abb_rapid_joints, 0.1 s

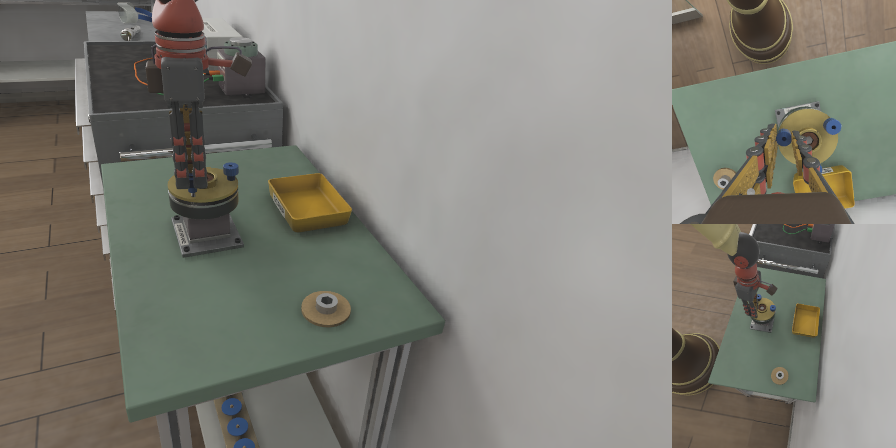R joints -19 27 33 81 0 40 -164, 614 200 148, 0 0 -100, -5 100 0, 22. Torso joints 411. Camera 662 -508 507, 22 81 -54, 97 -21 9
MoveAbsJ [-18.8,26.5,32.9,80.7,0.2,39.6,-164.1], vmax, fine, tool0;
g_MoveTo 22.1;
Set_torso [410.6];

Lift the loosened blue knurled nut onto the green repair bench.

MoveAbsJ [-18.3,24.4,32.4,81.8,0.1,41.2,-150.3], vmax, fine, tool0;
g_MoveTo 0.0;
